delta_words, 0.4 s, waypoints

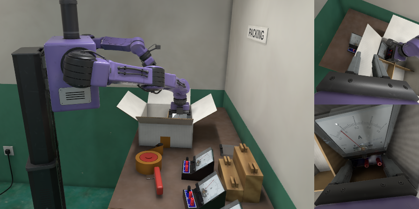R 122 551 1278, 0 100 3, 100 0 -9, 82. L 20 320 1459, 61 79 6, 9 0 -100, 34. Base. Camera 601, 0 32 95, 100 -1 0

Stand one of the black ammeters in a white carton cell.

R right 1 up 71 near 3 cw 1 tipright 1 L left 4 down 11 away 14 tipnear 9 cw 5 tipleft 8 open 6 B500500500
